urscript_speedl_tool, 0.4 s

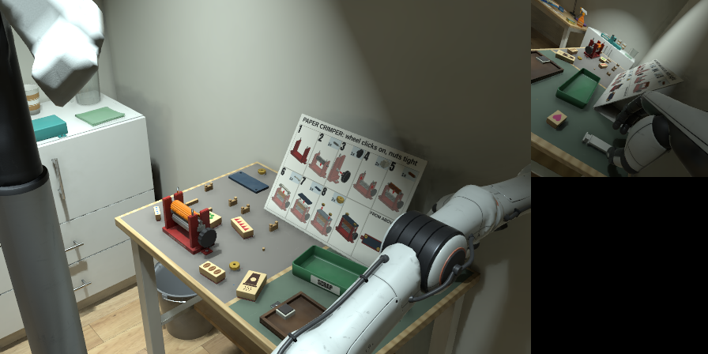R 412 742 1016, -9 99 10, -65 -13 75, 38, tips 21 37 177, 34 96 178, 9 96 178, -14 57 94, -31 56 84. Base. Camera 831, 0 47 88, 100 0 0

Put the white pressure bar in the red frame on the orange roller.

speedl(in_tool([-0.011, 0.003, 0.070, 0.01, 0.00, -0.11]), a=5)
rq_move(184)
set_thumb([0.000, 0.000, 0.000])
set_index([0.000, 0.000, 0.000])
set_middle([0.000, 0.000, 0.000])
set_ring([0.000, 0.000, 0.000])
set_little([0.000, 0.000, 0.000])
set_base([0.000, 0.000, 0.000])
